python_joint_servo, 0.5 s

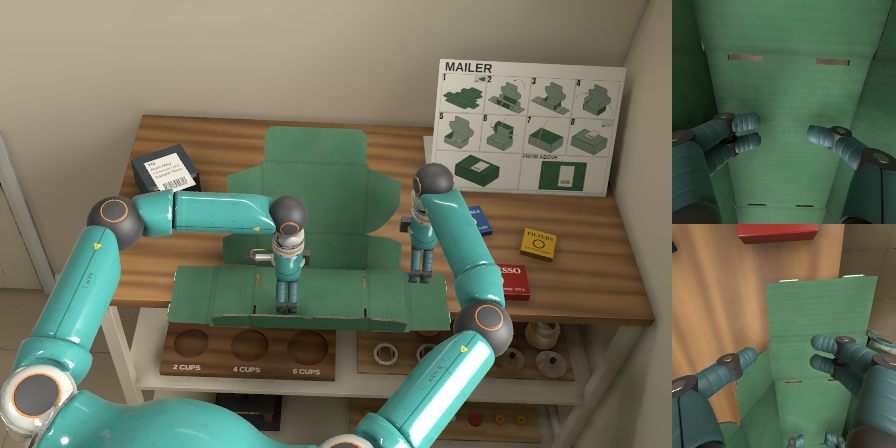R joints 117 60 -69 64 -88 97 18, 656 -261 60, 0 1 -100, -98 -21 0, 54, tips 0 -37 135, 12 35 135, -12 35 135. L joints 130 37 -88 80 -78 83 83, 547 -20 14, 0 0 -100, 98 21 0, 45, tips 0 32 130, 12 -31 131, -12 -31 131. Torso joints 300. Base. Camera -334 -269 1234, 66 12 -74, 23 -97 4
right.servo_j([2.048, 1.053, -1.199, 1.114, -1.527, 1.699, 0.323])
right.gripper.move(0.054)
right.move_thumb(0.000, -0.037, 0.135)
right.move_index(0.012, 0.035, 0.135)
right.move_middle(-0.012, 0.035, 0.135)
left.servo_j([2.276, 0.639, -1.531, 1.402, -1.359, 1.447, 1.448])
left.gripper.move(0.045)
left.move_thumb(0.000, 0.032, 0.130)
left.move_index(0.012, -0.031, 0.131)
left.move_middle(-0.012, -0.031, 0.131)
torso.move(0.300)
base.move(0.000, 0.000, 0.000)

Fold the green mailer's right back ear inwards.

right.servo_j([2.005, 0.941, -1.220, 1.040, -1.579, 1.605, 0.330])
right.gripper.move(0.047)
right.move_thumb(0.000, -0.033, 0.129)
right.move_index(0.012, 0.031, 0.131)
right.move_middle(-0.012, 0.031, 0.131)
left.servo_j([2.233, 0.629, -1.550, 1.406, -1.395, 1.404, 1.453])
left.move_thumb(0.000, 0.032, 0.129)
